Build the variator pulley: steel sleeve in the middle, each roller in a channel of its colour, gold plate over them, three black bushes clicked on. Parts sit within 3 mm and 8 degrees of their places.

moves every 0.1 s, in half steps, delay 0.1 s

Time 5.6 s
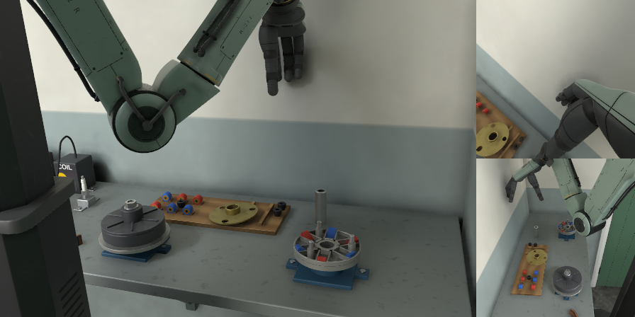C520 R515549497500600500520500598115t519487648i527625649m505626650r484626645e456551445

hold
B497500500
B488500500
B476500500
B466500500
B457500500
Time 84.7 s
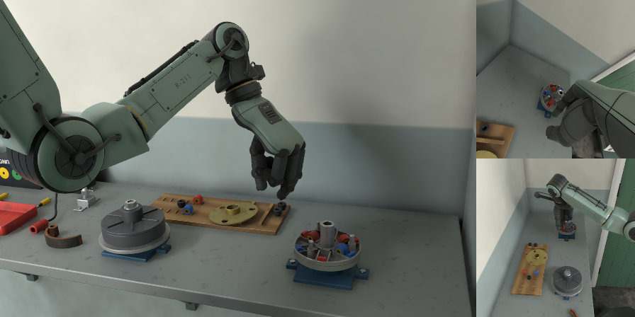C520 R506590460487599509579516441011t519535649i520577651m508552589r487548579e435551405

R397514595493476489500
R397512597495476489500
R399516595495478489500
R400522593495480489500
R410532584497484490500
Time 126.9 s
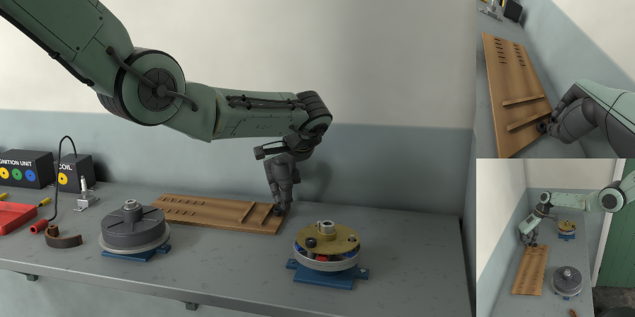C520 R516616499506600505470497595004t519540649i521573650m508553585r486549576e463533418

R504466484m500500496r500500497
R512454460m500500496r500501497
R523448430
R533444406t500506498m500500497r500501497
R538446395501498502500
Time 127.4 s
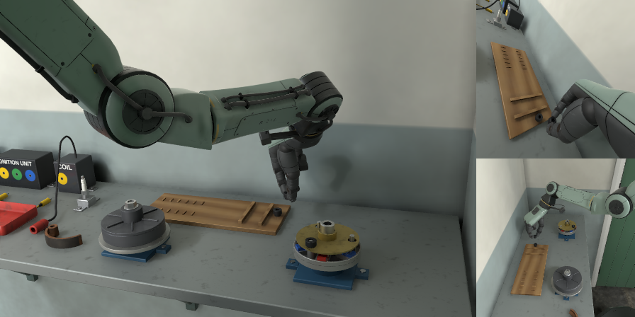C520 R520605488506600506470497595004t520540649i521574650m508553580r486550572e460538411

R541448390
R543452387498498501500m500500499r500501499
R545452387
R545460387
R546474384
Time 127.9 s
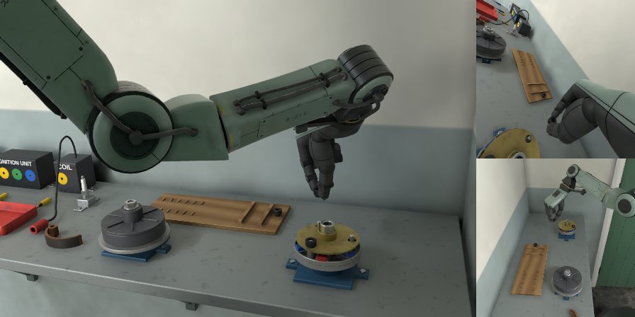C520 R532591457506600506469496595004t520540648i521574650m508553578r486551569e462541398

R543502398498498501500
R534534427
R522548457
R510538483
R503522497
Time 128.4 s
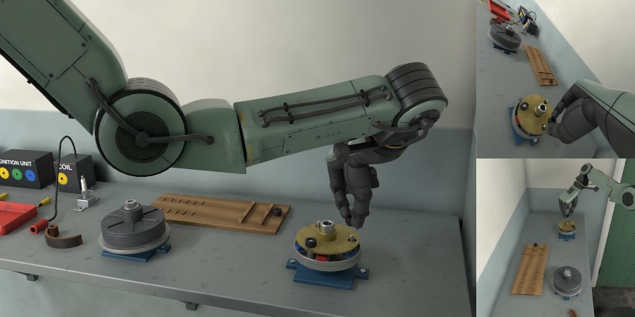C520 R541597437506600506468496595004t520540648i521574650m508553578r486551569e468539389

R500510500
R500504500
hold
hold
hold
hold
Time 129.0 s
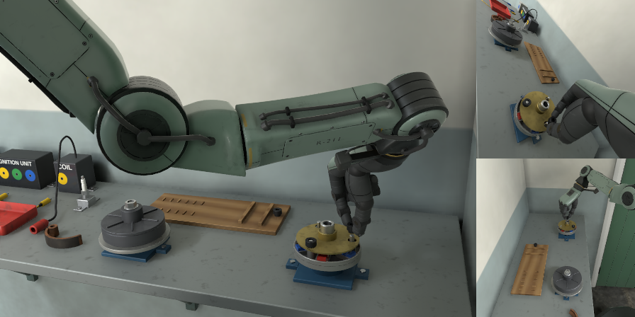C520 R541598437506600505468497595004t520540648i521574650m508553578r486551569e469539389

hold
R499506498503500503500
R501512496507500504500
R501516498
R501518498
R500510500
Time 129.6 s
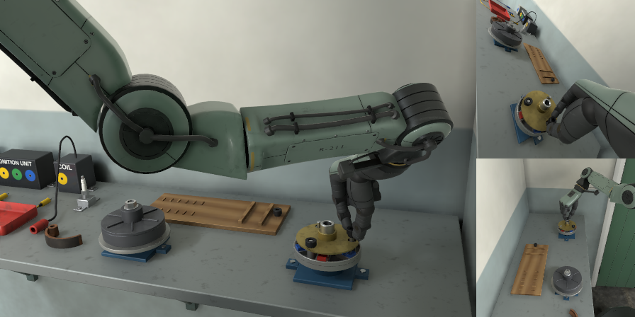C520 R541601436504600509468493595004t520540648i521574650m508553578r486551569e470538388

hold
hold
hold
hold
hold
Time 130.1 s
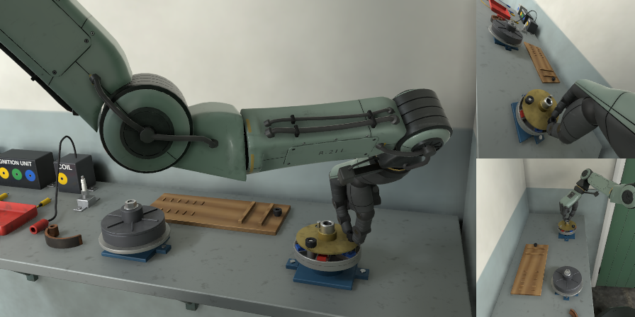C520 R541602436504600509468493595004t520540648i521574650m508553578r486551569e470538388

hold
Rt500503499i500497499
Rt500501500i500499500
Rt500499500i500501500
Ri500501500
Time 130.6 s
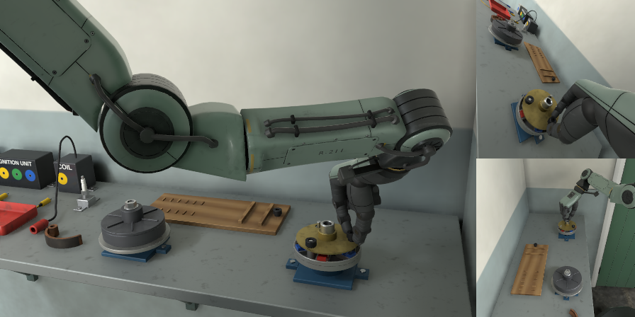C520 R541602436504600509468493595005t519540649i521574650m508553578r486551569e470538388

Rt500499500i500501500
Rt500499500i500501500
Rt500496500i499504500
Rt500497500
Rt500497500i499502500m500500502r500499503
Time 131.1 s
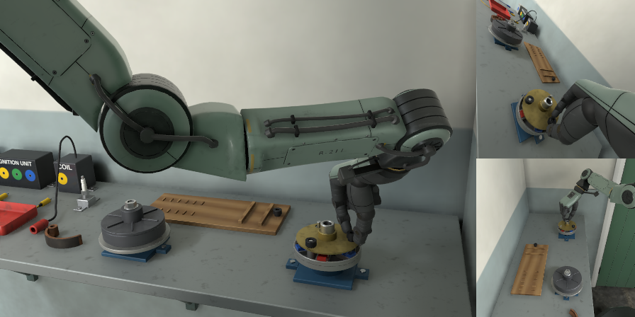C520 R541602436504600509468493595008t519538649i521576650m508553578r486551569e470538388

Rm500501505r500499506
R500494500t500499500m500499505r500499507
R498484499m500500503r500499506
R494466502500502500500m499498505r500499504
R490444509500506500500r500499503
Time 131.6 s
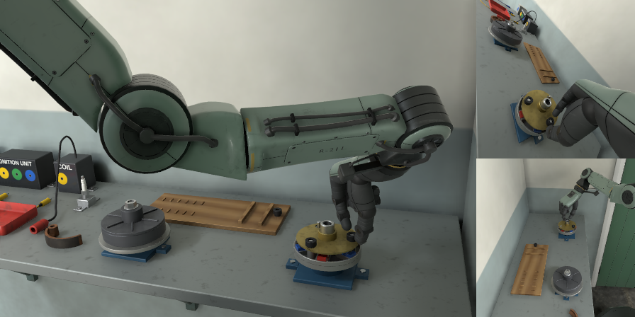C520 R541600436504600509469493595012t519535649i520579650m509553583r486549577e469538388

R478444533498516501500m500499504
R462462568499528502500m500500503
R450490594499538504500m500501502
R447514605497546505500m500501502
R448530607499552504500
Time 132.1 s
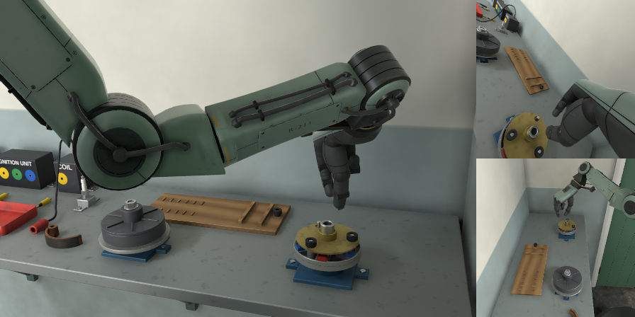C520 R532590452504600506493495600011t519535649i520579650m508552588r486548579e454546393

R451538604501554502500
R454540599501552502500
R455540597501546502500
R458538590501538502500
R464532576502530501500
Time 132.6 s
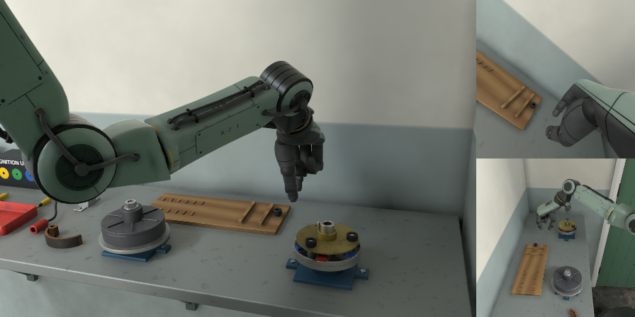C520 R520599477502600503537497593011t519535649i520579650m508552589r486548579e441551398

R474524557502520499500
R483518536502510499500
R491508519502504499500
R496504507500502500500
hold
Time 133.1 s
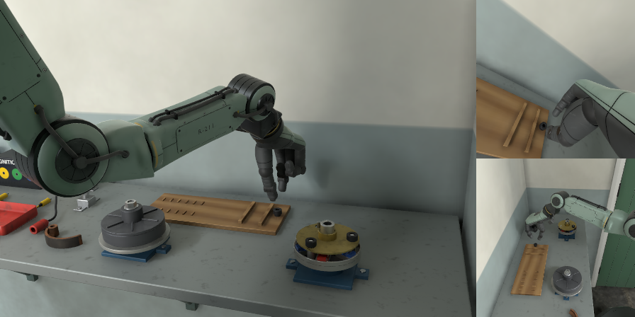C520 R513605491502600503552497585011t519535649i520579650m508552589r486548579e438551403

hold
hold
hold
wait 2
R500510500
R500522500
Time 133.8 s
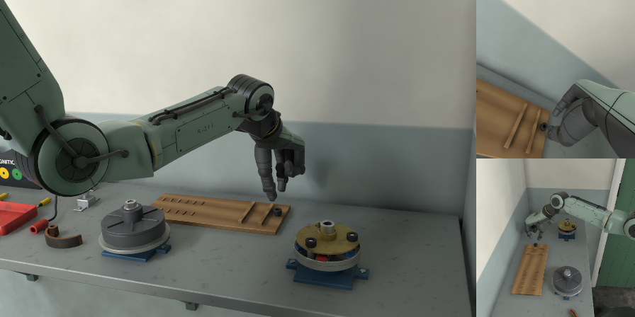C520 R513605491502600503552497585011t519535649i520579650m508552589r486548579e438551403

R500536500
R500546500
R501540502
R501526502
R500512500
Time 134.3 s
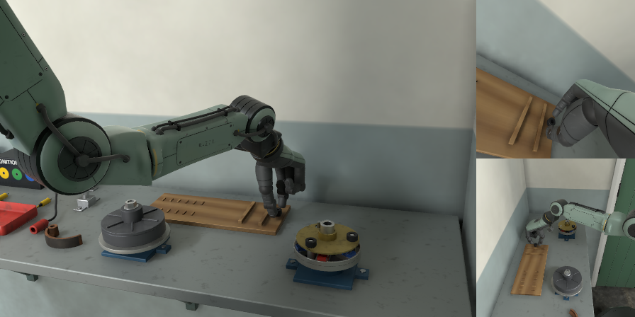C520 R513616492502600503552497585011t519535649i520579650m508552589r486548579e438550403

hold
hold
R500500500
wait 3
Rt500503500i500495500
Rt500505500i501494500
